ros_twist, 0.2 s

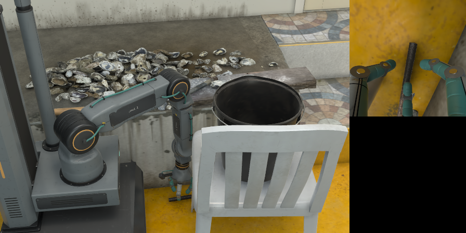R 419 209 47, -8 -4 -100, 26 96 -6, 50, tips 0 -33 147, 29 17 146, -29 16 147. Camera 294 -1275 1526, 6 81 -58, 100 -9 -2

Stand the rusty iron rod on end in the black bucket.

twist: {linear: {x: 0.020, y: 0.011, z: 0.003}, angular: {x: 0.11, y: -0.05, z: 0.63}}
gripper: {position: 0.050}
thumb: {thumb_x: 0.000, thumb_y: 0.000, thumb_z: 0.000}
index: {index_x: 0.000, index_y: 0.000, index_z: 0.000}
middle: {middle_x: 0.000, middle_y: 0.000, middle_z: 0.000}
